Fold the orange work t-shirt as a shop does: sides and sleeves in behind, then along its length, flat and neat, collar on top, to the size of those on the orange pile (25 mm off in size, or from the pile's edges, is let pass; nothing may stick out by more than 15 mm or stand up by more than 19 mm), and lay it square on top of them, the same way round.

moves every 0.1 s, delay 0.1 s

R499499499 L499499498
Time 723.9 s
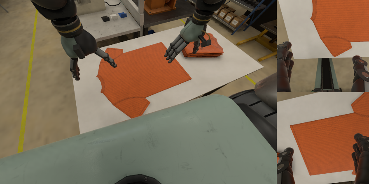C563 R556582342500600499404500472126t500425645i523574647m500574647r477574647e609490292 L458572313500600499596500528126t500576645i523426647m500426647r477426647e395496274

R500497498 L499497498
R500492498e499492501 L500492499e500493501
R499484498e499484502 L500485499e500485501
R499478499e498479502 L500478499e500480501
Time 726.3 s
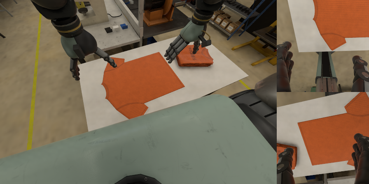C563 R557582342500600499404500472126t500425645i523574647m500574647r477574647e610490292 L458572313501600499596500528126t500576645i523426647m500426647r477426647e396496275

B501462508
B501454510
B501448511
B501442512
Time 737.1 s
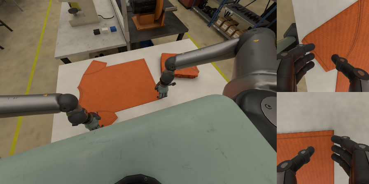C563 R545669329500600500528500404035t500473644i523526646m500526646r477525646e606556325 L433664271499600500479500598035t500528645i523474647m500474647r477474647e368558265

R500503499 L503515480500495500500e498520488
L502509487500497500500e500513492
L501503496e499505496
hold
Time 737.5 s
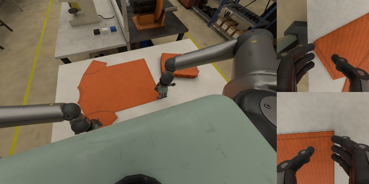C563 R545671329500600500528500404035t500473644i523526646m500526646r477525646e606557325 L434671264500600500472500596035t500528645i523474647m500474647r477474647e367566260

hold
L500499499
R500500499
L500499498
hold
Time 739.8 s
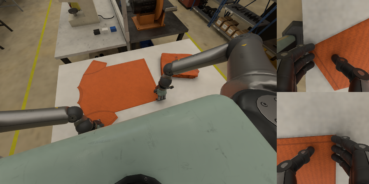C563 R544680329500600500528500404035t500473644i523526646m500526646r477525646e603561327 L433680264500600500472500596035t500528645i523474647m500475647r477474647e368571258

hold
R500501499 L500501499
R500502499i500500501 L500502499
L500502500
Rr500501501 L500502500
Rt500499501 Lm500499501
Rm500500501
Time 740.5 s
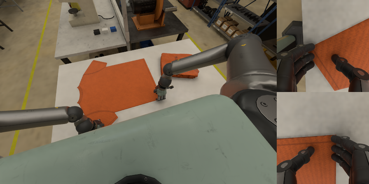C563 R544680329500600500528500404036t500473644i523526646m500526646r477525646e602561327 L433680264500600500472500596036t500528645i523474647m500474646r477474647e368572258

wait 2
R500502500t500501500i500499500m500499500r500499500 L500502500t500499500i500501500r500501500
R500502501t500505500i500495500m500495500r500496500 L499502502t500495500i500505500m500504501r500505500
R499502502r500495500 L499502503
R499502503t500505500i500495500m500495500r500495500 L499502503t500495500i500505500m500505500r500505500
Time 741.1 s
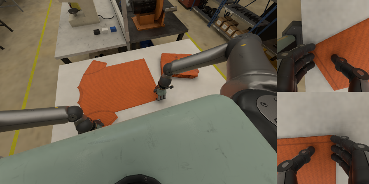C563 R544680330500600500528500404031t500475645i523524646m500524647r477524647e602561327 L433680265500600500472500596033t500525645i523477647m500475646r477477647e368571258

R499502502t500505500i500495500m500495500r500495500 L499502502t500495500i500505500m500505500r500505500
R499502502t500505500i500496500m500495500r500495500 L499502502t500495500i500505500m500505500r500505500
R500502502t500505500i500496500m500495500r500495500 L499502502t500495500i500505500r500505500
R500502502t500504500i500496500m500495500r500495500 L499502502t500496500i500505500m500504501r500505500
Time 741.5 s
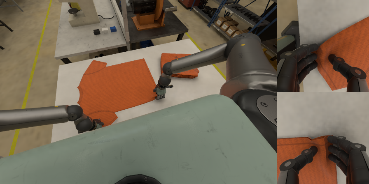C563 R544680331500600500528500404019t500481645i523518646m500517647r477517646e602561327 L433680266500600500472500596020t500519645i523483647m500481646r477483647e368571258

R500502502t500504500i500496500m500495500r500495500 L499502502t500496500i500505500m500503501r500505500
R500502502t500504500i500496500m500495500r500495500 L499502502t500496501i500505500m500504501r500505500
Rt500504500i500496500m500495500r500496500 Lt500496501i500505500m500504501r500505500
R500501501t500504500m500495500r500496500 L500502501t500496501i500505500m500504501r500505500
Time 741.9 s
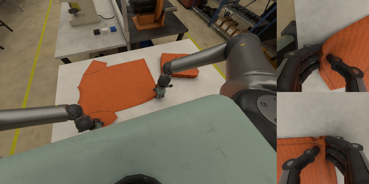C563 R543680332500600500528500404009t500485644i523513646m500512646r477512646e601561328 L432680267500600500472500596011t500515645i523489647m500486646r477489647e368571258

Rt500504500i500496500m500495500r500496500 Lt500495500i500506500m500504500r500506500
Rt500504500m500495500r500496500 Lt500494500i500506500m500505500r500506500
Rt500504500i500496500m500495500r500496500 Lt500494500i500506500m500505500r500506500
Rt500504500i500496501m500495500r500495500 Lt500495500i500506500r500506500
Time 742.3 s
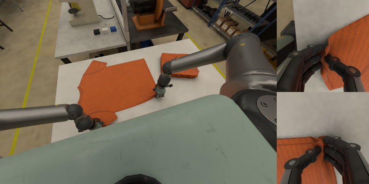C563 R543680333500600500528500404002t500488645i523509646m500508647r477508647e601561328 L433680267500600500472500596002t500510645i523495647m500491646r477495647e368571258

Rt500502500m500494499r500495500 Lt500500499m500505500r500505499
Rt500500499i500495500m500498499r500495500 Lt500500499
Ri500494500r500495500 Lt500494498i500503499m500503499r500503499
Rt500501499 Lt500483492i500508495m500507496r500508496
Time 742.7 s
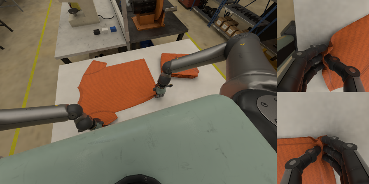C563 R543680333500600500528500404002t500487645i523506647m500507647r477504647e601561328 L433680267500600500472500596001t500512645i523499647m500493647r477499647e368571259

Rt500505498i500498498m500496498r500497498 Lt500473486i500513493m500512494r500513493
Rt500516493i500494496m500491496r500493496 Lt500471483i500513493m500515493r500513493
Rt500525487i500489494m500485494r500488493 Lt500473484i500508496
Rt500527485i500488494m500484493r500487493 L500502498i500503498r500504497
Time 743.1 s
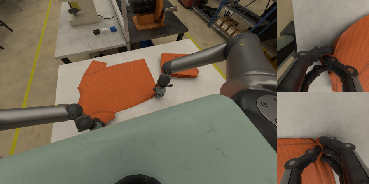C563 R543680333500600500528500404000t500489644i523501645m500507647r477500645e601561327 L433680267500600500472500596000t500506644i523511641m500489646r477509641e368571258

Lr500502499
Ri500495497
Ri500498499m500482492 Lt500477485
hold
Rm500481492r500496498
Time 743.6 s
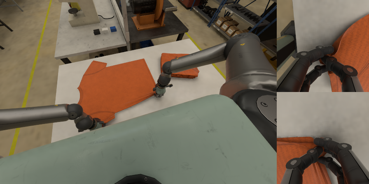C563 R543680333500600500528500404000t500492644i523491640m500509647r477493642e601561327 L433680267500600500472500596000t500505644i523512640m500488647r477511641e368571258

L500500498
R501499498 L500496498
R501496498 L499491499
R501494499 L499486501r500502499
R501493500r500496498 L500483502m500521492
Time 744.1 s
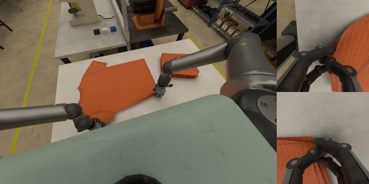C563 R543679332500600500528500404000t500493643i523491640m500510648r477492642e602560327 L432676267500600500472500596000t500502642i523512640m500486648r477511640e367569258

R500493501 L500481502
R499492501m500479491r500496498 L499479504t500481487e500485506
R499491502i500499500 L497477507
R499490503 L496476509
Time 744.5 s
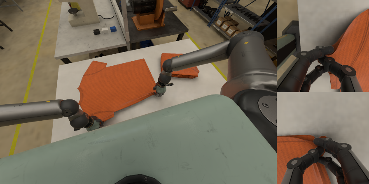C563 R543675333500600500528500404000t500494643i523491640m500510648r477491641e602559327 L432668270500600500472500596000t500499641i523512639m500485649r477512640e366563259

R499490504r500496498 L496475511t500484489
R499491505 L496476514
R498491506t500522487 L495477517m500523490
R498491507 L494477520
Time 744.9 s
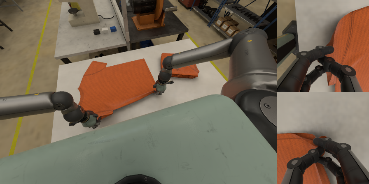C563 R542671336500600500528500404000t500494643i523490640m500511648r477490641e602557327 L430657276500600500472500596000t500499640i523512639m500485649r477512640e365555260

R498492507 L493479521
R498492507m500477490 L493481522
R497493507i500499500 L493483522
R497495507 L495487519e502488505
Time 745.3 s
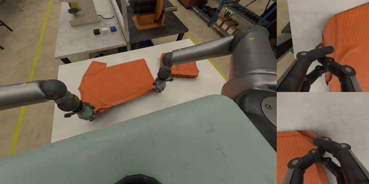C563 R541668339500600500528500404000t500496642i523490640m500512649r477490641e602555328 L427649286500600500472500596000t500499640i523512639m500485649r477512640e365549260

R499497503 L497493510
hold
Rr500497499
hold
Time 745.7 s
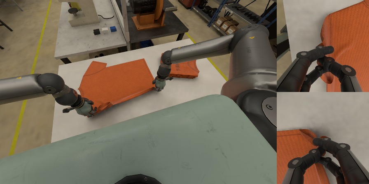C563 R541668340500600500528500404000t500496642i523489640m500512649r477490641e601554328 L426647289500600500472500596000t500499640i523512639m500485649r477513640e365547261

hold
Rr500497498
R501500500
hold
R501500499
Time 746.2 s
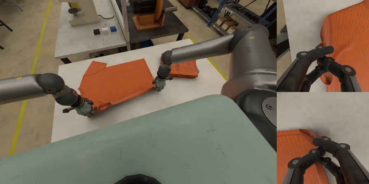C563 R541668340500600500528500404000t500496642i523489640m500512649r477489641e601555328 L426647289500600500472500596000t500499640i523512639m500485649r477513640e365547261

hold
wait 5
R499497503e498497502 L497494510
R498496507e494495504 L494490521
R497495510 L491488528
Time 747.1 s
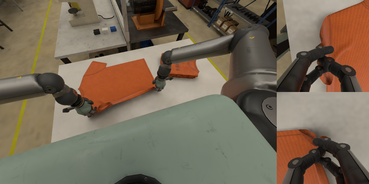C563 R541668341500600500528500404000t500496642i523489640m500512649r477489641e601554328 L425646291500600500471500596000t500499640i523512639m500485649r477513640e365546261

R496495511 L490489532
R496496512 L489491536
R496497513 L489494537
R496498513 L489496538501500501500
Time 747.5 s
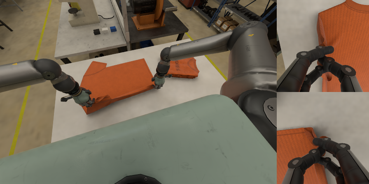C563 R540666346500600500528500404000t500496642i523489640m500512649r477489641e599553330 L421642305500600500472501596000t500499640i523512639m500485649r477513640e367544264

R496499512 L489499538e511496518
R497500512 L489503537e514498520
R496501512 L488506537
R496502511 L489509536
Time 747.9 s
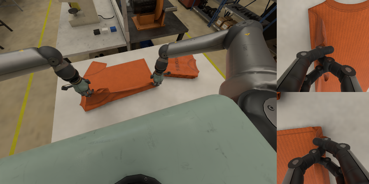C563 R538666352500600500528500404000t500497642i523489640m500512649r477489641e596553331 L416642322500600500472500596000t500499640i523512639m500485649r477513640e372542271

R497503511m500475489 L490511534
R497504510 L490514532
R497505510 L490516530
R497505509 L492519527
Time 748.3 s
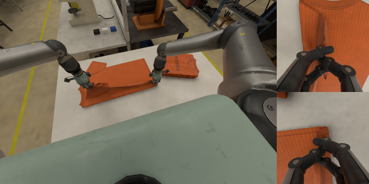C564 R536668357500600500528500404000t500497642i523489640m500512649r477488640e593554333 L412647337500600500472500596000t500499640i523512639m500485649r477513640e378545279

R498505507 L493520524
R498506505 L494520520
R498506504 L494519517
R499506504 L495520514
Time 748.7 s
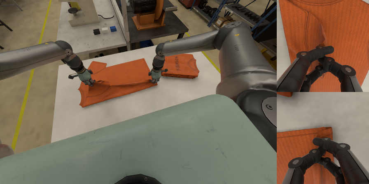C564 R535671361500600500528500404000t500497642i523489640m500512649r477488640e589556334 L408657349500600500472500596000t500498640i523512639m500485649r477513640e387552287

R499505503 L496520511500500500500
R499505502 L497519509
R499505501 L498518507
R500505501 L499516504
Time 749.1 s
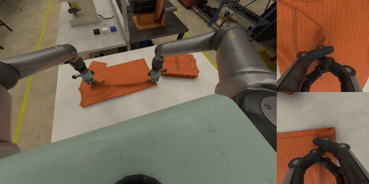C564 R535674363500600500528500404000t500497642i523489640m500512649r477488640e588557334 L406666355500600500472500596000t500498640i523512639m500485649r477513640e393558291

R500504500 L499514502
R500503500 L499512502
R500502499 L499510500
R500501499 L500505500
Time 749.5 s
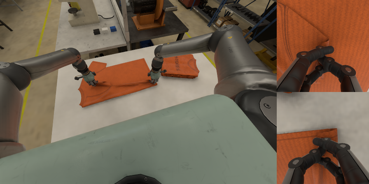C564 R535676363500600500528500404000t500497642i523489640m500512649r477488640e587558334 L406672356500600500472500596000t500498640i523512639m500485649r477513640e396561293

L500501499
hold
hold
hold
hold
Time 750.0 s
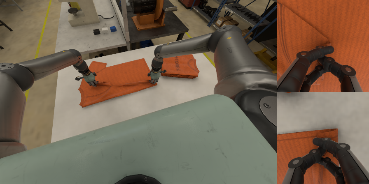C564 R535676363500600500528500404000t500497642i523489640m500512649r477488640e587559335 L406673356500600500472500596000t500498640i523512639m500485649r477513640e397562293

R501497496 L501491494
R501494494 L503484488
R501491492 L504479484e485484492
R501491491 L505479481
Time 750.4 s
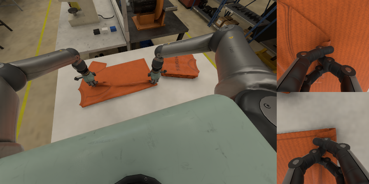C564 R535675361500600500528500404000t500497642i523489640m500512649r477488640e588558334 L407669353500600500472500596000t500498640i523512639m500485649r477513640e393560291

R502492490 L506479479
R502494489 L507481477
R502495488e504494499 L507481475
R503496488 L507483474
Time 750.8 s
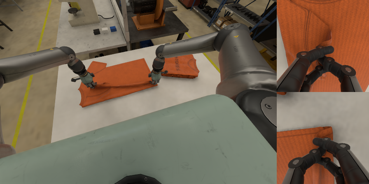C564 R535672358500600500528500404000t500497642i523489640m500512649r477488640e591556333 L409661344500600500472500596000t500498640i523512639m500485649r477513640e385553286

R503497488 L508485473
R503497487 L508487472
R503498487 L508489472
R503498488 L508491473
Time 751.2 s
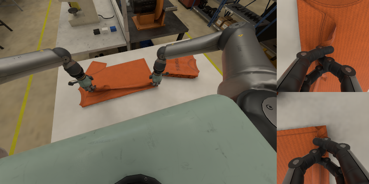C563 R537670353500600500528500404000t500497642i523489640m500513649r477488640e593555332 L413654333500600500472500596000t500498640i523512639m500485649r477513640e378550279

R503499489i500499500 L507493476
R503499491 L506495480e495496494
R502499494 L504497487
hold
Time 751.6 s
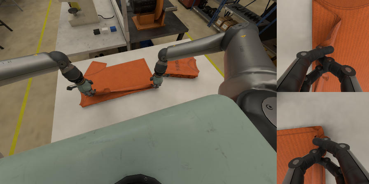C563 R538670349500600500528500404000t500497642i523489640m500513649r477488640e595555331 L416652324500600500472500596000t500498640i523512639m500485649r477513640e374548274

hold
hold
hold
hold
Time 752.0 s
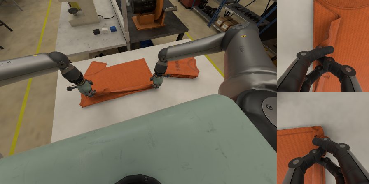C564 R538670349500600500528500404000t500497642i523488640m500513649r477488640e596555331 L416652324500600500472500596000t500498640i523512639m500485649r477513640e374548273

hold
hold
hold
hold
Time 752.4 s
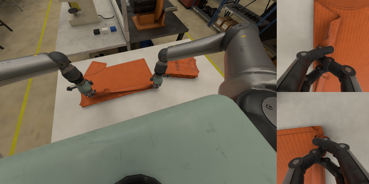C563 R538670349500600500528500404000t500497642i523488640m500513649r477488640e596555331 L416652324500600500472500596000t500498640i523512639m500485649r477513640e374548273

hold
hold
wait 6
R501500498 L502495492
R501500497 L504492485
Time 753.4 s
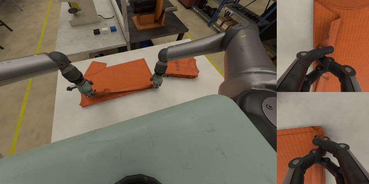C563 R538670349500600500528500404000t500497642i523488640m500513649r477488640e596555331 L416652323500600500472500596000t500498640i523512639m500485649r477513640e374548273

R502500496 L506490481
R502500495 L507491478
R502500495t500519488 L508494476
R502500496 L508497476
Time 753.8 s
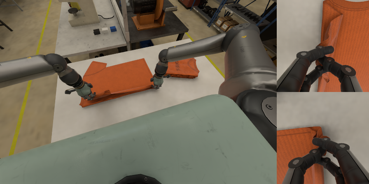C563 R539671347500600500528500404000t500497642i523488640m500513649r477487640e596555331 L418648315500600500472500596000t500498640i523512639m500485649r477513640e371546270

R501500496 L508499477
R501501496 L508501478
R501500496 L507503480
R502500496 L506504482e499500499
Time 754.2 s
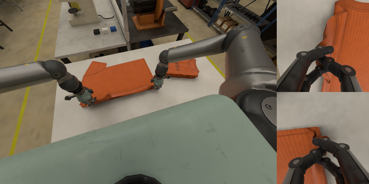C563 R539671346500600500528500404000t500498642i523488640m500513649r477487640e597555331 L422648306500600500472500596000t500498640i523512639m500485649r477513640e369547266

L504503489e500499500
hold
hold
hold
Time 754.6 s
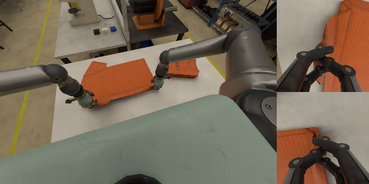C563 R539671345500600500528500404000t500498642i523488640m500513649r477487640e598556330 L423650303500600500472500596000t500498640i523512639m500485649r477513640e368547266

hold
L500499498
hold
R500499499
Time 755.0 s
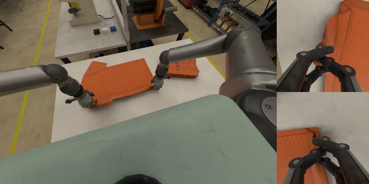C563 R540671345500600500528500404000t500498642i523488640m500513649r477487640e598556330 L423649302500600500472500596000t500498640i523512639m500485649r477513640e368547266

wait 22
R500498499 L500495500
R500497499 L500491500
R500497499 L500488500
R500497499 L501486501
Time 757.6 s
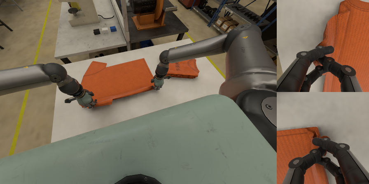C563 R539671345500600500528500404000t500498642i523488640m500513649r477487640e598555330 L423648303500600500472500596000t500498640i523512639m500485649r477513640e368546265

R500496499 L501486501
R501496499 L500487500e502487502
R501497499 L500487500e502483502
R500498499 L501489500e502487502
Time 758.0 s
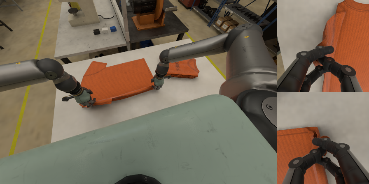C563 R539670345500600500528500404000t500498642i523488640m500513649r477487640e598555330 L423642303500600500472500596000t500498640i523512639m500485649r477513640e368541265

L500494500
hold
R500499499 L500499499
hold
